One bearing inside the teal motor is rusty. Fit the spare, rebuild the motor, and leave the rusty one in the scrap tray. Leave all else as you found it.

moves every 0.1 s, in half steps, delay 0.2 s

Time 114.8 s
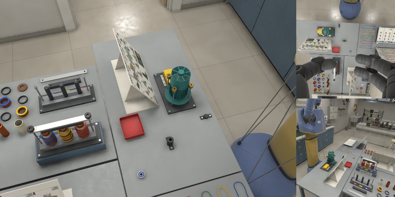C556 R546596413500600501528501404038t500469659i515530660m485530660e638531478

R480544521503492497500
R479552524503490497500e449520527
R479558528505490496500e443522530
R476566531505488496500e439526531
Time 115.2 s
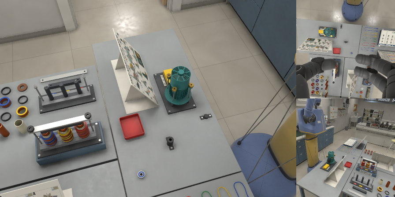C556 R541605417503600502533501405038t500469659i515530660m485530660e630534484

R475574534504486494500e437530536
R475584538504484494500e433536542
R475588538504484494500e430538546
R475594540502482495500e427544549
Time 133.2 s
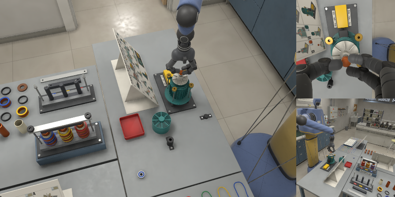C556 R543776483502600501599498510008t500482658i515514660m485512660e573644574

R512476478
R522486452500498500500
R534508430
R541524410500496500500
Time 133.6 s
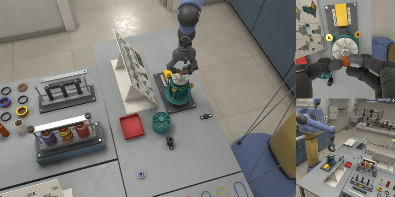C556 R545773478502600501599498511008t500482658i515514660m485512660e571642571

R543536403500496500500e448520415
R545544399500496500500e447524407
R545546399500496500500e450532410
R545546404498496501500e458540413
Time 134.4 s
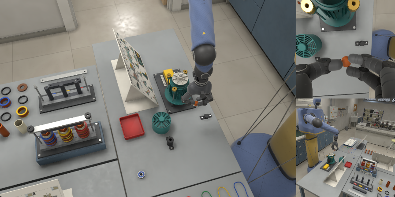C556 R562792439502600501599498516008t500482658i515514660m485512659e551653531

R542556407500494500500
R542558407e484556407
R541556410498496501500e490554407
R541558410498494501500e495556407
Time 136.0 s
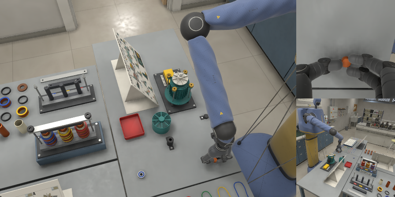C556 R584835387503600501597497525009t500482657i515515659m485513658e550691472

hold
Rt500501500i500499500
Rt500500501
Rt500498500i500501500m500501500
Rt500497501i500503501m500503501
Rt500495501i500504501m500505501
Rt500492502i500509503m500511503
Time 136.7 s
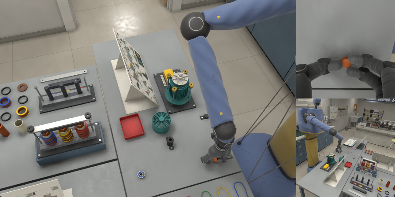C556 R584835387503600500597497525010t500482655i515515657m485513657e550692472

Ri500509502m500510502
R503496501501500502500t500497501i500506501
Rt500499501i500503501m500503501
Rt500500501
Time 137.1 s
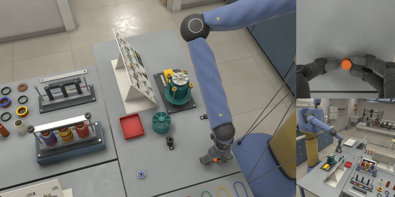C556 R584837387503600501597497525026t500474657i515523659m485522659e550693472

hold
hold
hold
hold
R502476499
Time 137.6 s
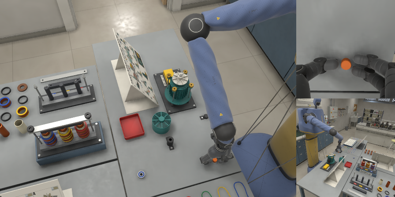C556 R584837387502600501597498525028t500474658i515525660m485524660e550692472

R501454502e492468507
R493442520e487454527
R483440544e484450552
R473436565500502500500e484448578
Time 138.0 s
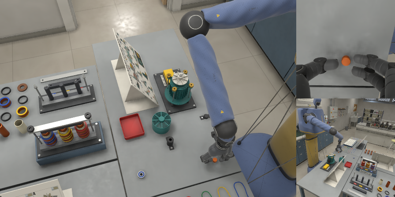C556 R584830389502600501597498525028t500474659i515525660m485524660e549687474

R467432578500504500500e487442590
R467434583502504499500
R466434585501504497500
R465436583501504497500
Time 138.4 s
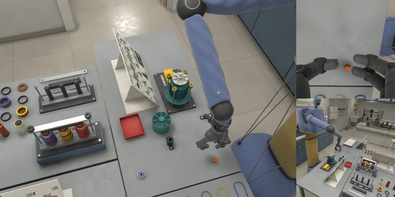C556 R577816404501600500597499523028t500474659i515525660m485524660e546675492

R464436586502504499500
R464438586502504499500e510444599
R464440586502506499500
R463440589502506499500
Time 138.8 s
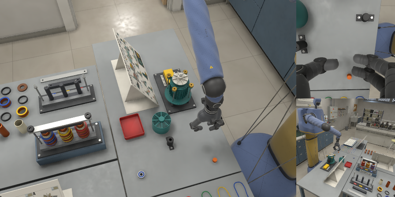C556 R569803422502600500598498520028t500474659i515525660m485524660e547663513

R465442590502504499500
R463442590502504499500e531452604
R462444591502506499500e536456600
R463446589502506499500e540462598
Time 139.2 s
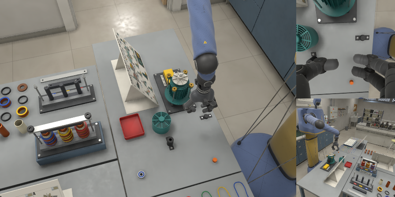C556 R561791442502600500599498517028t500474659i515525660m485524660e552653536

R463448589e544468597
R462450591501504502500e548470593
R460454594e552474591
R460460594502504499500
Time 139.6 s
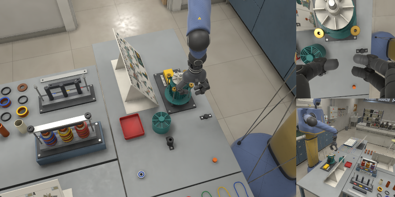C556 R552781461502600500599498513028t500474659i515525660m485524660e562645556

R463470589502504499500
R472492570
R481512549
R490532523e504516509
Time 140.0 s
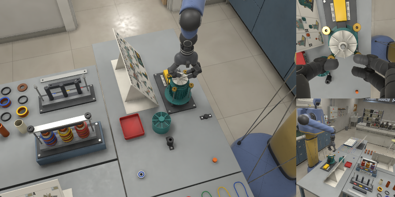C556 R544775480503600500599498511028t500474659i515525660m485524660e572643573

R497542508e494518496
R504538498
R504526498
R504512498
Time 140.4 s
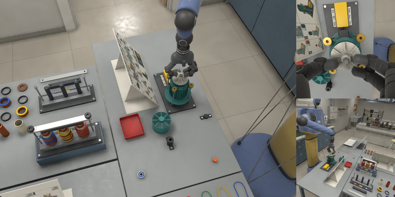C556 R543783483503600501599497511028t500474659i515525660m485524660e571646573

hold
hold
hold
hold
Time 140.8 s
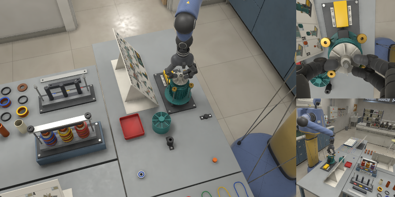C556 R543785483502600500599498511028t500474659i515525660m485524660e571648573

R501498497
R501498497
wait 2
R504496498t500505500i500496500m500496500
Ri500495500m500495500
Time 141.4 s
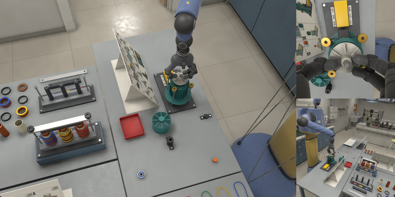C556 R542785483502600500599498511028t500474659i515525660m485524660e571648572

R504496498t500505500m500495500
Rt500503500i500495500m500495500
Rt500503500i500495500m500495500
Ri500495500m500495500
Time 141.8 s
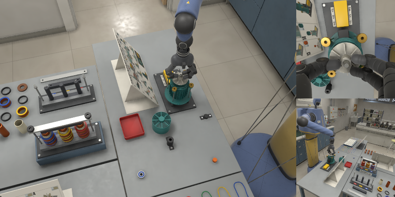C556 R543785483502600500599498511018t500479659i515520660m485519660e571648572

Rt500503500i500495500m500495500
Rt500499500i500499500m500495500
R504498500i500501500m500495500
Rt500501499i500499499m500500499
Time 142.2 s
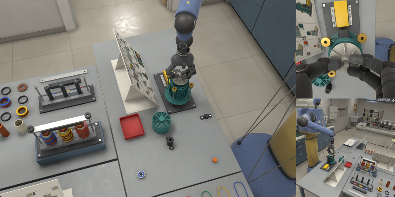C556 R543785483502600500599498511011t500481659i515516660m485514660e571647572

Rt500503499i500498499m500500499
Rm500501499
Rm500499500
Ri500497499m500499499
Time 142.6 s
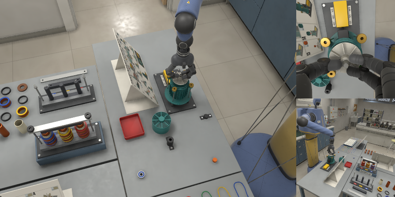C556 R543785483502600500599498511011t500481658i515516660m485513660e571648573

Rm500498499
hold
Rt500503499
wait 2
R504492498
R504486498
R502478499
R504470498
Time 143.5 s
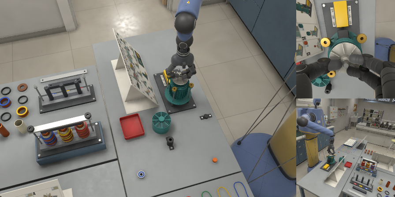C556 R543785483502600500599498511011t500481659i515516660m485513660e571647573

R504462498
R504460498i500496498
R504462498
R503468497
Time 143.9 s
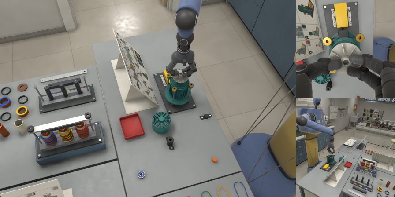C556 R543778483502600500599498511011t500481659i515516660m485513660e573644575

R501480497
hold
hold
hold
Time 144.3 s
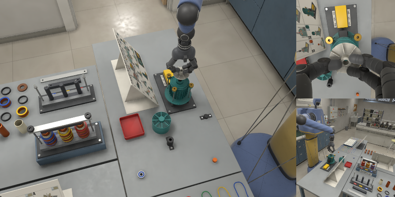C556 R543774483502600500599498511011t500481659i515516660m485513660e574643575

R504476494e502488499
R505458485e502476495
R504462462
R506482439
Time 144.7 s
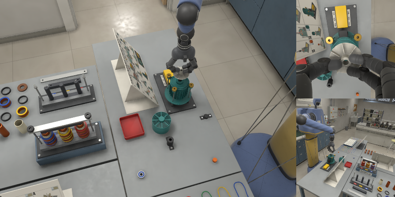C556 R543771483502600500599498511011t500481659i515516660m485513660e574640575

R505506416502498499500
R505528401502496499500e442512411
R506542394500496500500e443520409
R506546398498496501500e450528410
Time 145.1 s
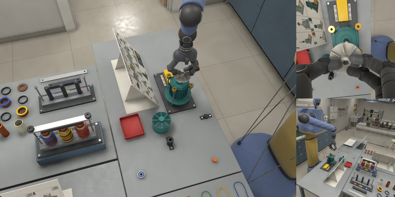C556 R544769469502600501599497512011t500481659i515516660m485513660e564639560

R510550403498494501500e456534412
R508554404
R507556406498496501500
R506560405498494501500
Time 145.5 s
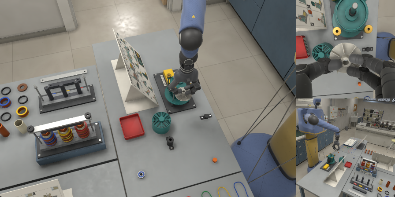C556 R544780448503600501599497515011t500481659i515516660m485513660e554645539

R506562403499494503500e470546400
R505562407499496503500
R506564409498496501500
R507566411498494501500
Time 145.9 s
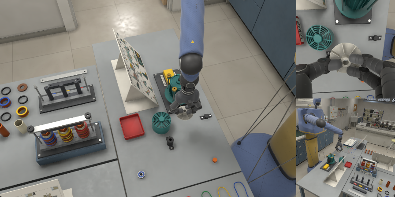C556 R545793428503600501598497519011t500481659i515516660m485513660e548655518

R505566412499494503500
R505568412499496503500e495554407
R506568413499496503500
R506570413
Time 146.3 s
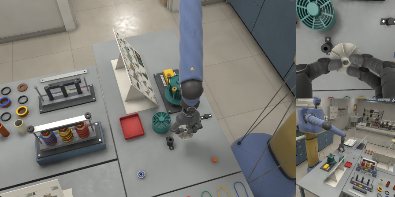C556 R546808409503600501597497522011t500481659i515516660m485513660e545667498

R506570424499496503500
R505566438
R504554462
R502540484
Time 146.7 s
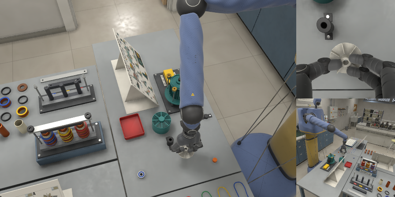C556 R547823392503600501597497525011t500481659i515515660m485513660e547679480

R501528497e503518486
R501520502e502516495
R502510499500500500500e502510499
R502502499
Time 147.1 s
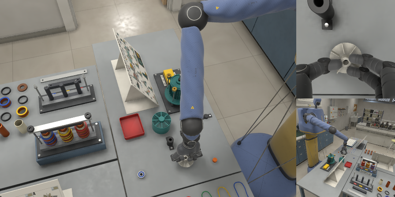C556 R547832389502600501597498525011t500481659i515516660m485513660e548683476

hold
hold
Rt500502500i500498499m500499500
Rt500499500i500499500m500499500
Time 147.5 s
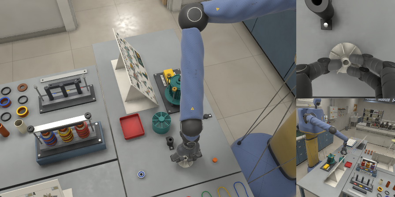C556 R547832388502600501597497525011t500481659i515516660m485513660e548684476

Rt500498500i500502500m500502500
Rt500497500i500503500m500503500
Rt500496500i500505500m500505500
Rt500493500i500508500m500510500
Rt500495500
Rt500497500
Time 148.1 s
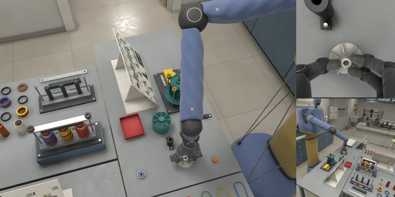C556 R547833389502600501597497525020t500477659i515520660m485518660e548684476

hold
hold
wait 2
R502476499t500501500
R503450503t500504499i500497499m500498499
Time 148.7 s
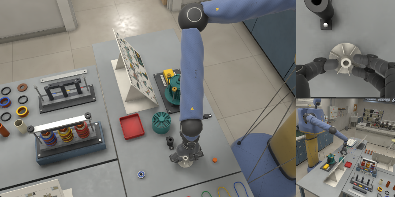C556 R547833389502600501597497525028t500474658i515525660m485524660e548684476

R501428519t500502500i500498500m500498500
R500422543t500504499i500496499m500497499
R498418564t500508497i500494498m500494498e491440573
R499422576t500500501i500500501m500500501e494440580
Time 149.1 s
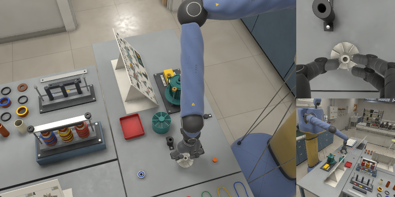C556 R547822391502600501597498525024t500476658i515523660m485523660e546675484

R498426585i500502501m500501501e499442589
R498430590t500495502i500503501e502446596
R496432592e507448597
R502440594m500501500e512458599
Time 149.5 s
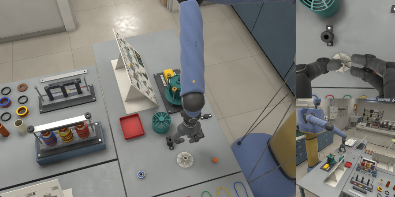C556 R546806408502600500597498525021t500478659i515522660m485521660e546662503

R497434594e517450599
R499444598e522460601
R497442598e527460603
R498446600e532464599
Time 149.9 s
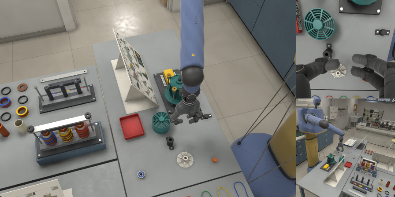C556 R545794428502600500597498525024t500476659i515522660m485522660e549652524

R498446600e536464600
R497452598e540470598
R498454600e545474600
R497458605e551478604
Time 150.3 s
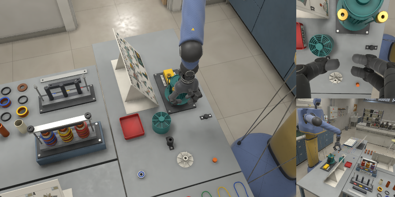C556 R544783449502600500597498525024t500476659i515522660m485523660e557644545

R497464605e554484601
R498474602e555492592
R501492582e544502571
R499512561e531510550
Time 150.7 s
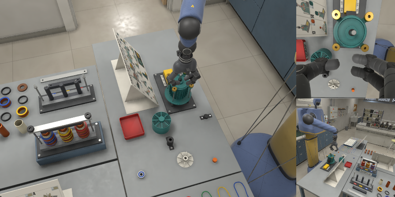C556 R543775471502600500597498525024t500476659i515522660m485523660e568641566

R498540533e511534526
R500560511e499564513
R503564501e495564504
R504556500e495548498
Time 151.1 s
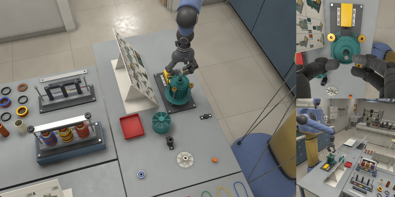C556 R543780483503600501597497525024t500476659i515522660m485523660e571647573

R504536498e495526498
R504524498e497518499
R504514498e500512500
Re502506504
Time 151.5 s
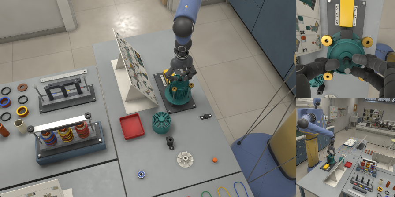C556 R542791483503600501597497525024t500476659i515522660m485523660e570653572

hold
hold
R506502498500498500500
hold
